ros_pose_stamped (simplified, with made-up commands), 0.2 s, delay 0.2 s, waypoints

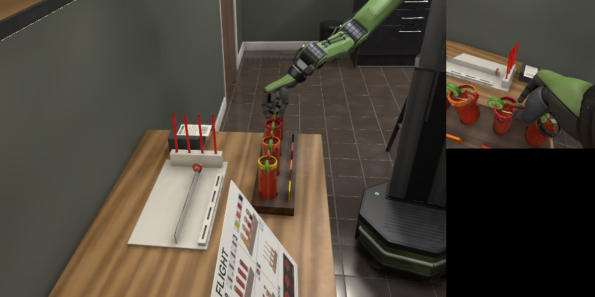R 587 -543 1003, 33 1 -94, 15 -99 4, 9, tips 15 29 125, 15 64 125, 7 43 74, -10 40 66. Base. Camera 1708 -199 1644, -76 -36 -55, -39 92 -6
pose: {position: {x: 0.5866, y: -0.5433, z: 1.0035}, orientation: {x: 0.983, y: 0.076, z: 0.170, w: 0.007}}
gripper: {position: 0.0095}
thumb: {thumb_x: 0.0149, thumb_y: 0.0293, thumb_z: 0.1247}
index: {index_x: 0.0153, index_y: 0.0641, index_z: 0.1255}
middle: {middle_x: 0.0067, middle_y: 0.0434, middle_z: 0.0741}
ring: {ring_x: -0.0097, ring_y: 0.0401, ring_z: 0.0658}
base: {forward: 0.0000, left: 0.0000, turn_left: 0.000}

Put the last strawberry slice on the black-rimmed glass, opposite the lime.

pose: {position: {x: 0.5764, y: -0.5525, z: 1.0388}, orientation: {x: 0.983, y: 0.071, z: 0.170, w: 0.010}}
gripper: {position: 0.0091}
thumb: {thumb_x: 0.0152, thumb_y: 0.0286, thumb_z: 0.1248}
index: {index_x: 0.0147, index_y: 0.0643, index_z: 0.1257}
middle: {middle_x: 0.0066, middle_y: 0.0435, middle_z: 0.0743}
ring: {ring_x: -0.0097, ring_y: 0.0403, ring_z: 0.0653}
base: {forward: -0.0002, left: 0.0000, turn_left: 0.000}
